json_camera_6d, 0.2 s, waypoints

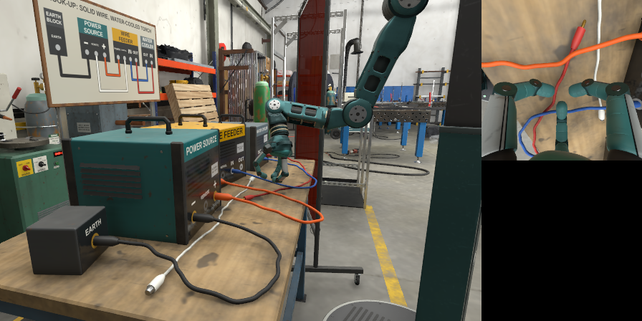R 101 67 1045, -22 95 24, -50 -32 81, 25, tips 0 -21 136, 18 11 136, -18 10 136. Base. Camera 344, -1 -98 -22
{"arm": {"position": [0.101, 0.067, 1.045], "rotation": [-0.841, -0.057, -0.538, -0.495, -0.319, 0.808], "gripper": 0.025, "thumb": [0.000, -0.021, 0.136], "index": [0.018, 0.011, 0.136], "middle": [-0.018, 0.010, 0.136]}, "base": [0.000, 0.000, 0.000]}

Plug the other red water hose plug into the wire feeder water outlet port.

{"arm": {"position": [0.101, 0.069, 1.044], "rotation": [-0.837, -0.056, -0.544, -0.503, -0.314, 0.805], "gripper": 0.026, "thumb": [0.000, -0.021, 0.136], "index": [0.019, 0.010, 0.136], "middle": [-0.018, 0.011, 0.136]}, "base": [0.000, 0.000, 0.000]}
